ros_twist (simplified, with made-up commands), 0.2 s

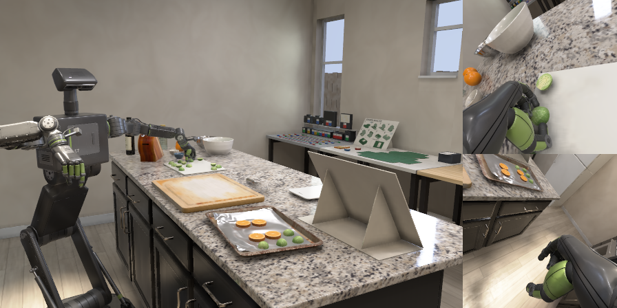R 426 -284 171, 0 0 -100, 100 0 0, 30, tips 15 15 125, 15 78 125, 7 44 74, -9 41 66, -21 39 60. L 22 843 6, 1 0 -100, 18 -98 1, 18, tips 17 -23 107, 18 -68 108, 6 -43 70, -10 -40 61, -21 -40 56. Base. Camera 1679 -1129 534, -55 81 -18, 83 56 0

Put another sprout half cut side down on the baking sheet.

right_twist: {linear: {x: 0.000, y: 0.000, z: 0.000}, angular: {x: 0.00, y: 0.00, z: 0.00}}
right_gripper: {position: 0.030}
right_thumb: {thumb_x: 0.000, thumb_y: 0.000, thumb_z: 0.000}
right_index: {index_x: 0.000, index_y: 0.000, index_z: 0.000}
right_middle: {middle_x: 0.000, middle_y: 0.000, middle_z: 0.000}
right_ring: {ring_x: 0.000, ring_y: 0.000, ring_z: 0.000}
right_little: {little_x: 0.000, little_y: 0.000, little_z: 0.000}
left_twist: {linear: {x: 0.003, y: 0.000, z: 0.021}, angular: {x: 0.00, y: 0.00, z: 0.00}}
left_gripper: {position: 0.014}
left_thumb: {thumb_x: 0.000, thumb_y: 0.000, thumb_z: 0.000}
left_index: {index_x: 0.000, index_y: 0.000, index_z: 0.000}
left_middle: {middle_x: 0.000, middle_y: 0.000, middle_z: -0.008}
left_ring: {ring_x: 0.000, ring_y: -0.002, ring_z: -0.005}
left_little: {little_x: -0.001, little_y: -0.005, little_z: -0.007}
cmd_vel: {linear: {x: 0.000, y: 0.000}, angular: {z: 0.00}}
